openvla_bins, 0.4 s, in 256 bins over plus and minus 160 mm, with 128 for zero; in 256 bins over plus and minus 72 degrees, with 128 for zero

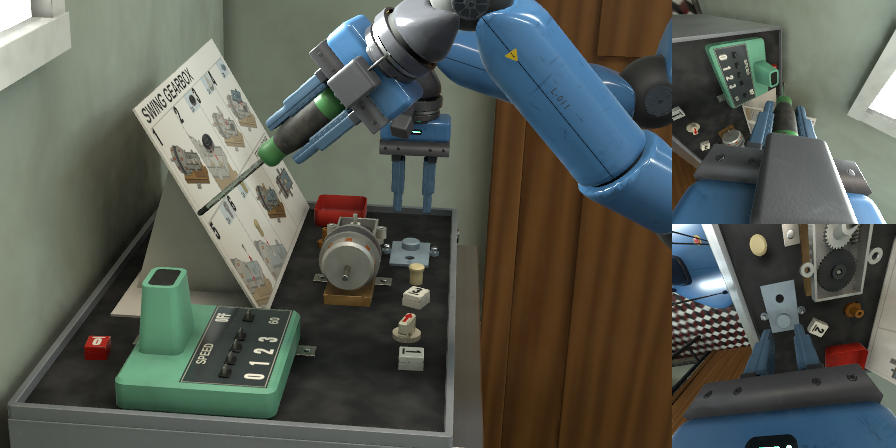R 107 -32 1570, -2 94 35, -99 -5 9, 30. L -40 -87 1076, -71 53 47, -62 -78 -5, 30. Base. Camera 596, 2 -94 -35

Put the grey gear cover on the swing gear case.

128 152 137 128 128 128 81 128 128 128 128 128 128 0 128 128 128
